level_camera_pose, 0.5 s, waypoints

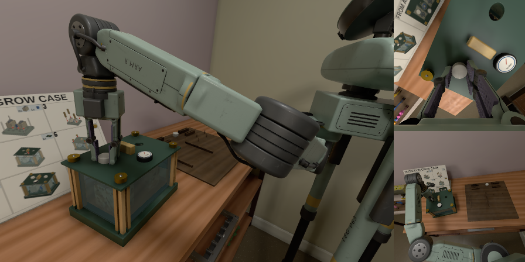R -195 219 389, 0 100 0, 99 0 10, 30. Base. Camera 395, 4 34 94, 99 -11 0
R451555347500600500599500510030 B500500500

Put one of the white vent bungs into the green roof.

R451555347501600500599499510021
